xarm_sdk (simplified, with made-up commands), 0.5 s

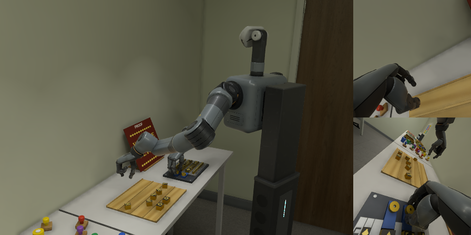R 406 179 840, -1 1 -100, -6 100 1, 20, tips 16 27 124, 25 62 125, 6 63 125, -13 40 67. L 366 531 933, 3 1 -100, -79 -61 -3, 16, tips 16 -24 123, 25 -68 125, 6 -44 75, -13 -40 66. Base. Camera -854 1256 1613, 73 -62 -27, -64 -77 2
right.set_servo_cartesian([406.2, 179.1, 840.4, 179.2, -0.5, -176.6])
right.set_gripper_position(175)
right.move_thumb(15.8, 26.5, 123.7)
right.move_index(24.9, 62.4, 124.6)
right.move_middle(5.6, 63.2, 124.6)
right.move_ring(-13.1, 40.1, 66.5)
left.set_servo_cartesian([366.1, 530.7, 933.4, -178.0, -0.6, -52.5])
left.set_gripper_position(141)
left.move_thumb(16.4, -23.7, 123.3)
left.move_index(25.5, -68.5, 124.9)
left.move_middle(5.6, -43.7, 74.7)
left.move_ring(-13.1, -40.2, 66.5)
base.move(0.0, 0.0, 0.0)

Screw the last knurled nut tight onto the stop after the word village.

right.set_servo_cartesian([405.2, 179.2, 841.4, 179.3, 0.3, -240.5])
right.set_gripper_position(11)
right.move_thumb(17.8, 39.5, 120.7)
right.move_index(23.9, 55.8, 122.4)
right.move_middle(5.6, 60.2, 122.4)
right.move_ring(-13.2, 40.1, 61.0)
left.set_servo_cartesian([365.8, 530.4, 933.7, -178.0, -0.6, -52.5])
left.set_gripper_position(142)
left.move_thumb(16.4, -23.8, 123.3)
left.move_index(25.3, -68.6, 124.9)
left.move_middle(5.6, -43.6, 74.3)
left.move_ring(-13.2, -40.5, 66.3)
base.move(0.1, 0.0, 0.0)
